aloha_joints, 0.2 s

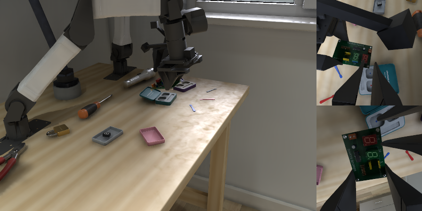R joints 38 46 44 79 92 47, 415 11 99, 16 9 -98, 16 98 11, 59. L joints 19 5 116 40 52 100, 349 55 127, 5 -67 -74, -95 18 -23, 20. Camera 733 -842 441, -36 83 -42, 92 39 -2
[0.327, 0.089, 2.017, 0.693, 0.904, 1.740, 0.27, 0.661, 0.808, 0.771, 1.383, 1.600, 0.828, 0.79]

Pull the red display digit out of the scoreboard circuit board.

[0.347, 0.125, 2.011, 0.652, 0.904, 1.754, 0.27, 0.661, 0.808, 0.771, 1.383, 1.600, 0.828, 0.65]
